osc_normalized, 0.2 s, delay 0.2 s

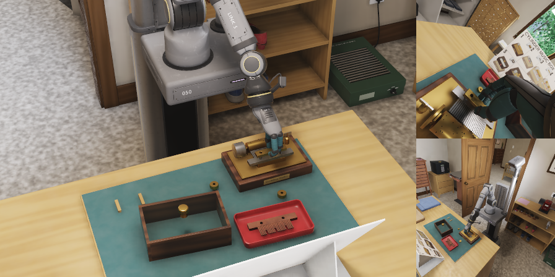R 522 67 93, -1 -2 -100, 100 -1 -1, 12, tips 13 25 105, 20 49 106, 6 50 106. Base. Camera 1693 -472 1221, -73 23 -65, 33 94 -3

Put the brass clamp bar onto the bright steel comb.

[-0.003, -0.001, -0.037, 0.009, 0.003, 0.000, 1.00, 0.000, 0.000, 0.000, 0.000, 0.000, 0.000, 0.000, 0.000, 0.000, 0.000, 0.000, 0.000]
